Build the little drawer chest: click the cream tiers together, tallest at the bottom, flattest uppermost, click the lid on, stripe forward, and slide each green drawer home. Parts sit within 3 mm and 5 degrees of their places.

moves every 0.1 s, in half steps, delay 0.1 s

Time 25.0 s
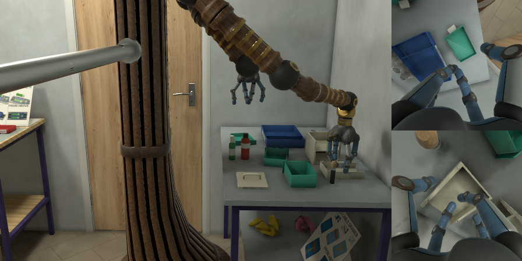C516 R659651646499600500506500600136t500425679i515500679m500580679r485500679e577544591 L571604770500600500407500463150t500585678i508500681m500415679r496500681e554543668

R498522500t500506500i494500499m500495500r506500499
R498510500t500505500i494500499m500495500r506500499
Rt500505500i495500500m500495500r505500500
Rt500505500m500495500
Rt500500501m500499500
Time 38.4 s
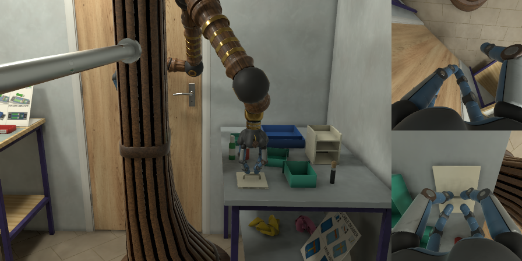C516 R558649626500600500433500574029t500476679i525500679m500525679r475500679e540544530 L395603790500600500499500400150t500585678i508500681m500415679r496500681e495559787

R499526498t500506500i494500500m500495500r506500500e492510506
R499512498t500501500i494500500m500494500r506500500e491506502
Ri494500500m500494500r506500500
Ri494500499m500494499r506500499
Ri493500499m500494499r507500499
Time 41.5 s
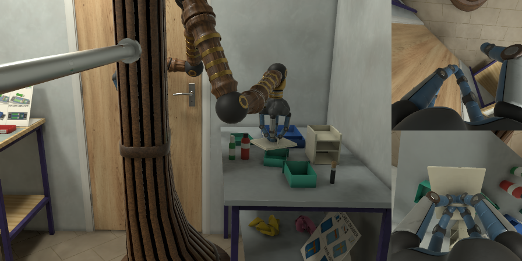C516 R584619644499600500537500593004t500487676i510499677m500510677r490499677e529566556 L395603790500600500499500400150t500585678i508500681m500415679r496500681e495559787

R558486541499556498500
R554490538501554496500e524512568
R550492537501554496500e553490534
R556492539499554496500e576474519
R562490542501556496500m498478485r522503485e571474530
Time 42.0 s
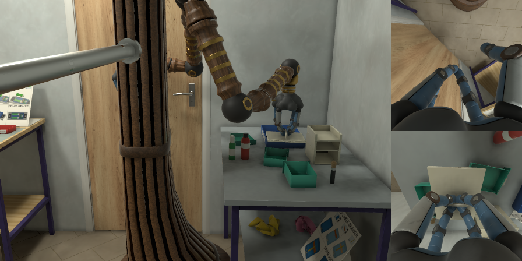C516 R600616656499600499579501561004t500487676i510499677m500510677r490499677e535571576 L395603790500600500499500400150t500585678i508500681m500415679r496500681e495559787

R563488545500560498500e557480545
R563488545500560498500e551482550
R561488544501558496500e549480550
R561488544501560496500e548476547
R563488545501560496500
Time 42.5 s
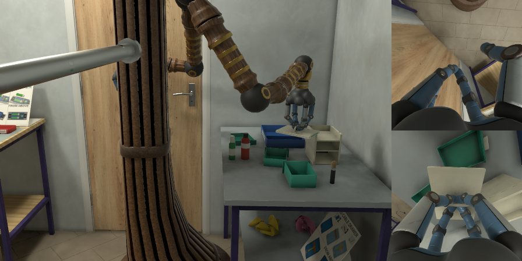C516 R615614666499600498599501515004t500487676i510499677m500510677r490500677e552564588 L395603790500600500499500400150t500585678i508500681m500415679r496500681e495559787

R563488545501558496500
R564490543503558497500
R563490545503560497500
R565490545501558496500
R568488548501554496500e551452560
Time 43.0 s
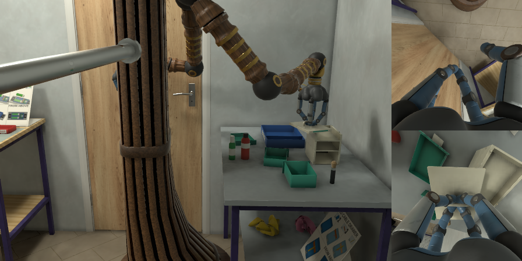C516 R635611680498600499589501455004t500487676i510499677m500510677r490500677e565556602 L395603790500600500499500400150t500585678i508500681m500415679r496500681e495559787

R570490551500546498500e553444561
R570492549500532498500i479503487r522504485e549438566
R560498542501518496500e539444559
R546506532
R526516519
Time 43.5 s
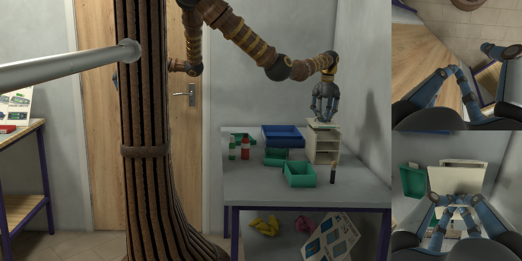C516 R652611693497600498570500429004t500487676i509499677m500511677r490500677e578541619 L395603790500600500499500400150t500585678i508500681m500415679r496500681e495559787

R511520507
R502516500
hold
R498500500
hold
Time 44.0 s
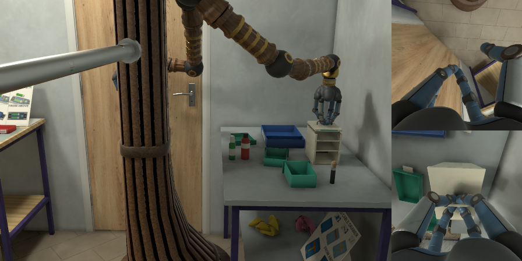C516 R655615694499600499571500429004t500487676i509499677m500511677r490500677e580538624 L395603790500600500499500400150t500585678i508500681m500415679r496500681e495559787

hold
R499500498
R499506496502502499500
R499508496
R497506495500500498500
R497504497
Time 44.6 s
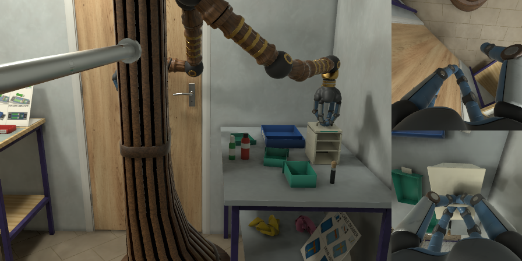C516 R655616694499600500570500429004t500487676i509499677m500511677r490500677e579539623 L395603790500600500499500400150t500585678i508500681m500415679r496500681e495559787

R499506498i480503487m497478485r523505485
R499510498m500478485r522500485
R499516498
R499524498
R496534499i478501485
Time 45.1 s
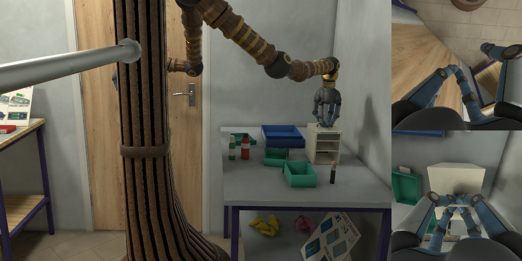C516 R655618694500600499570500429004t500487676i509499677m500510677r490500677e579539624 L395603790500600500499500400150t500585678i508500681m500415679r496500681e495559787

R498536500
hold
R497524497
R497504497
R496498499
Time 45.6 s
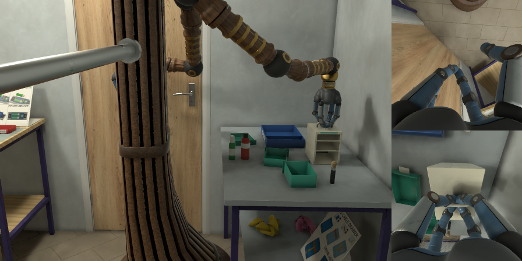C516 R655618694500600500570500429003t500487676i509499676m499510676r490499676e579538624 L394603790500600500499500400150t500585678i508500681m500415679r496500681e495559786

R496496499
hold
hold
hold
hold
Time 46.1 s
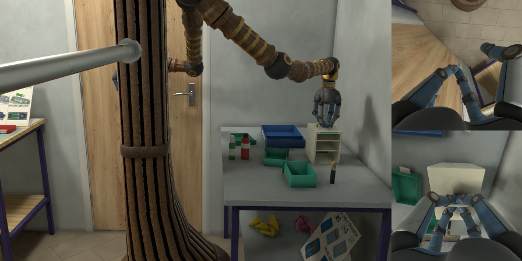C516 R655618694500600499570500429003t500487676i509499676m499510676r490499676e579539624 L395603790500600500499500400150t500585678i508500681m500415679r496500681e495559787

Rt500494500i505500501m500505501r495500501
hold
Rt500493500
Rt500495500i505501500m501505500r495499500
Rt500498500i505501500m501505500r495499500
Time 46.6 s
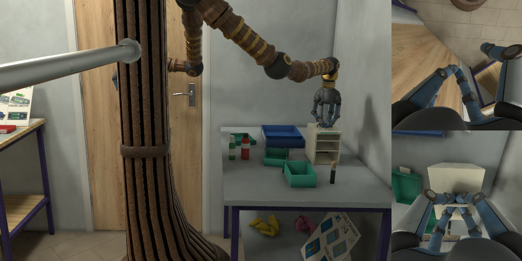C516 R655618694500600499570500429014t500480676i513499677m499515677r486500677e578539623 L395603790500600500499500400150t500585678i508500681m500415679r496500681e495559787

R499498498i505500500m502505500r495498500
Ri505500500m500505500r495500500
Rt500499501i505500500m500505500r495501500
Rt500497502i507500502m500505501r494501501
Rt500497502i506501502
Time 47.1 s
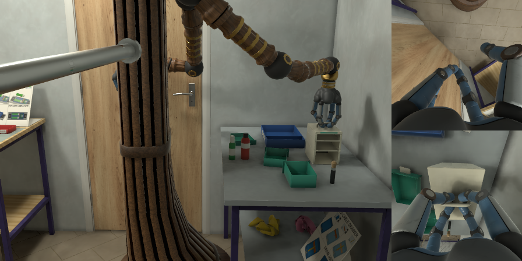C516 R655618694500600499570500429023t500479676i520499677m500522677r479499677e579539624 L395603790500600500499500400150t500585678i508500681m500415679r496500681e495559787

Rt500498502m500502502r498501502
Rt500497502i504501502
R499496498
R499482498t500499500i499500500m500500499r500500499
R497464497t500501499
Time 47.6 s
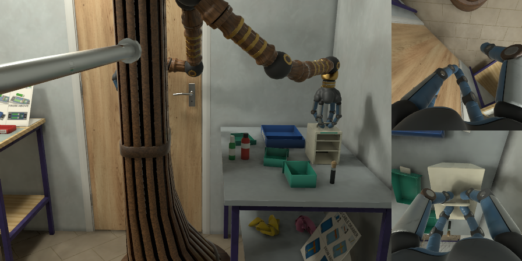C516 R655617694500600499570500429030t500475679i526500679m500525679r476500679e579539623 L395603790500600500499500400150t500585678i508500681m500415679r496500681e495559787

R489456487t500495499i504500499m500506499r494500499
R478464472500498500500t500488500i511500500m500513501r487500501
R461478449500488502500t500488500i512500500e483534446
R444492428500480502500t500492501i509500501m500508501e467548426
R432506411500472502500r496500500e449560417
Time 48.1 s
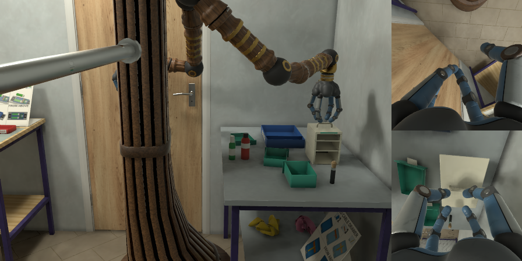C516 R651609689500600500573499432049t500466678i533500678m500534678r466500678e576544615 L395603790500600500499500400150t500585678i508500681m500415679r496500681e495559787

R425514403500466502500m500502500r498500500e436562418
R422518400500462502500e427560422
R422520402500462502500e421556431
R426524407497464503500
R431526413497466503500
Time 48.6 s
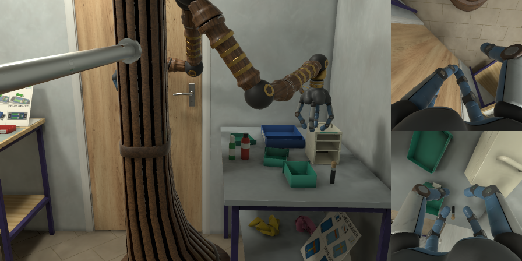C516 R630612661501600501592499461056t500462679i537500679m500538679r462500679e556562592 L395603790500600500499500400150t500585678i508500681m500415679r496500681e495559787

R437528420497470503500
R444530428497472503500
R449532434498474501500e424528483
R453540441498476501500e424526491
R459552449500480502500e429524505
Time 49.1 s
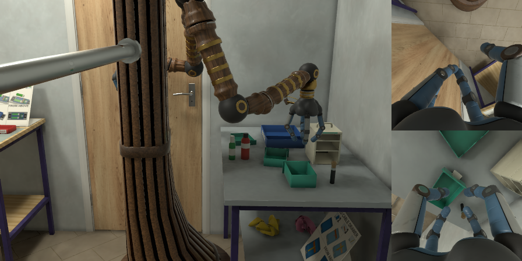C516 R614620641501600500599499487056t500462679i537500679m500538679r462500679e532573584 L395603790500600500499500400150t500585678i508500681m500415679r496500681e495559787

R475562469500486502500
R489564487498494501500
R497552497
R499536498
R498518500
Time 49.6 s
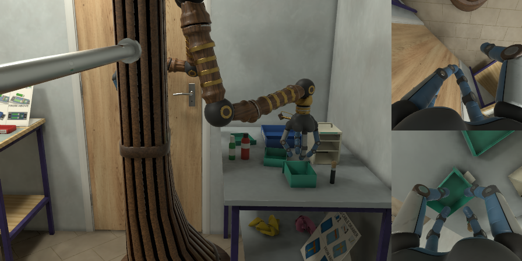C516 R610636636500600500600500495056t500462679i537500679m500538679r462500679e520577586 L395603790500600500499500400150t500585678i508500681m500415679r496500681e495559787

R496504499
hold
hold
Rt500484500i491500501m500511500r509500501
Rt500478501m500514501
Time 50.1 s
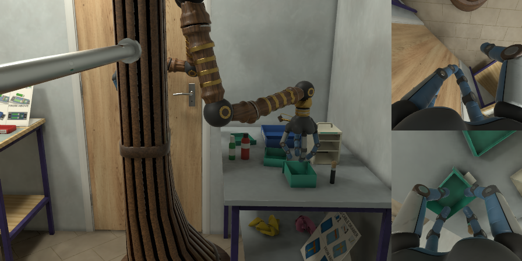C516 R610637636500600500600500495056t500462679i537500679m500538679r462500679e519577587 L395603790500600500499500400150t500585678i508500681m500415679r496500681e495559787

Rt500477501i491500501m500514502r509500501
Rt500476499i491500500m500515501r509500500
Ri491500500m500515500r509500500
Rt500490499i491500500m500514500r509500500
Ri491500500m500514499r509500500
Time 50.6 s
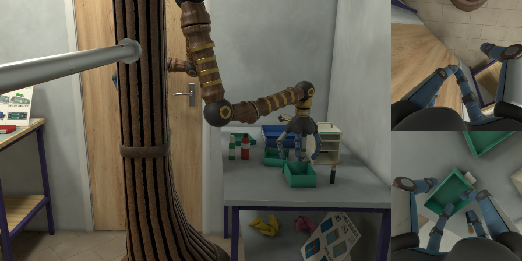C516 R610637636500600500600500495111t500428679i525500681m500559680r475500680e519577587 L395603790500600500499500400150t500585678i508500681m500415679r496500681e495559787

Ri490500498m500512499r509500499
Rr508500498
hold
hold
R499516498500498500500t500505500i495500500m500495500r505500500
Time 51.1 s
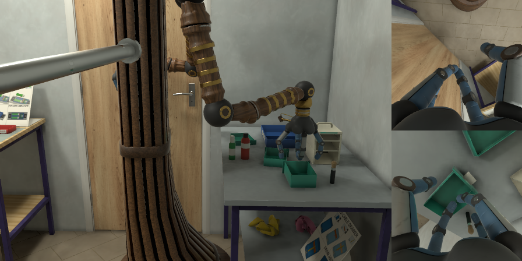C516 R610637636500600500600500495129t500425679i513500679m500574679r487500679e519577587 L395603790500600500499500400150t500585678i508500681m500415679r496500681e495559787

R499534498i495500500m500495500r505500500
R499544498t500505500i494500500m500495500r505500500
R499544498t500505500m500495500r504500500
R499536498t500505500m500495500
R499526498t500505500m500495500r503500499e498500500
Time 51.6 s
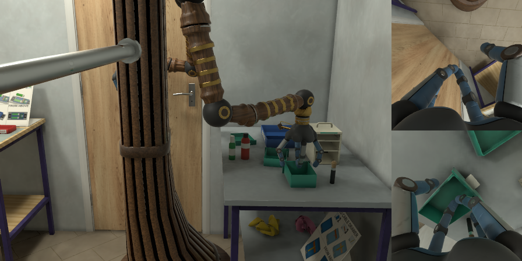C516 R610647636499600500600501496116t500432679i508500680m500568679r491500680e518578588 L395603790500600500499500400150t500585678i508500681m500415679r496500681e495559787

R498512500t500505500m500495500e499500498
R499502498t500505500m500495500e498500500
Rt500505500m500495500e498500500
Rt500505500m500495500
Rt500505500m500495500
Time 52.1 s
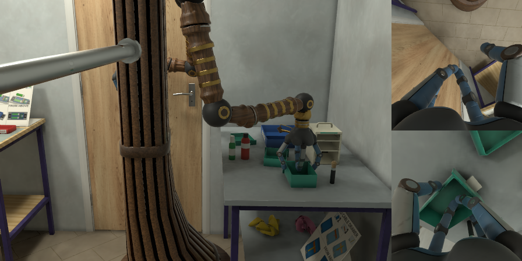C516 R610649636500600500600500496102t500440679i508500680m500561679r492500680e518578588 L395603790500600500499500400150t500585678i508500681m500415679r496500681e495559787

Rt500507498i487500493m500489498r513500493
Rt500520494i469500478m500469491r531500478
Rt500533488i455500461m500452481r545500461
Rt500536486i452500455m500448477r547500455
Rt500537486i450500457r549500457
Rt500536486i448500458r552500458
hold
R498496500i448500456r552500456
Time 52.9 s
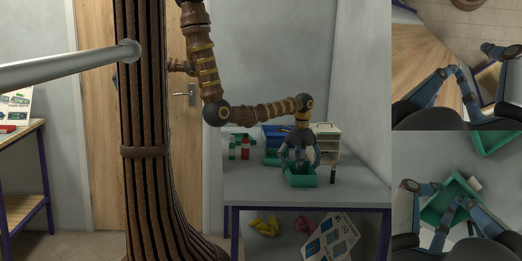C516 R610650636500600500600500496097t500443678i506500681m500559679r494500681e518578588 L395603790500600500499500400150t500585678i508500681m500415679r496500681e495559787

R498478500i447500454r553500454
R499454498
R499424496
R499400498e519494482
R499388498e533488473
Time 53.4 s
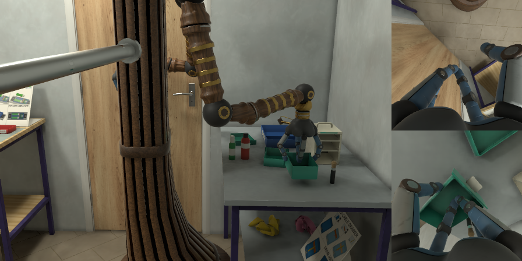C516 R610640636500600500600500496097t500443678i506500682m500559679r494500682e518578588 L395603790500600500499500400150t500585678i508500681m500415679r496500681e495559787

R500388498e542484471
R504404499e550482473
R510424500500498502500e551482476
R513442499500486502500e549480475
R515454500500472500500e548478473
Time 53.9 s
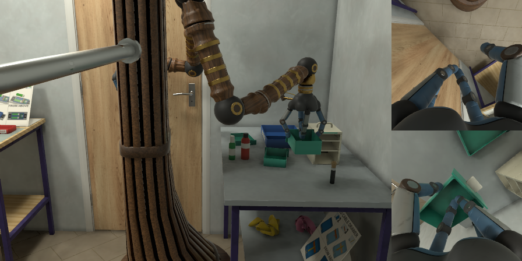C516 R612612636500600500600500498097t500443678i507500682m500559679r494500682e529574581 L395603790500600500499500400150t500585678i508500681m500415679r496500681e495559787

R516464500502456500500e547476469
R516470500502444500500e550472465
R518474501500436500500
R520478501500434500500
R522480501500434500500
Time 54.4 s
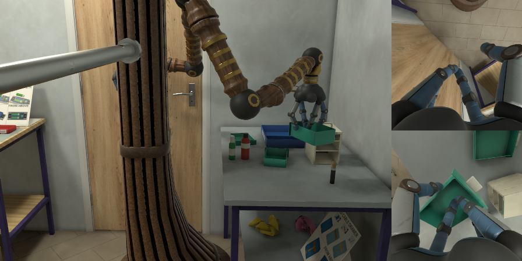C516 R617603637500600499589500546097t500443678i507500682m500559679r494500682e542567573 L395603790500600500499500400150t500585678i508500681m500415679r496500681e495559787

R524482502502434500500
R526484502502434500500e550458467
R528486503502434499500e549456469
R528488503502434499500e546456474
R529492501500434498500e545456478
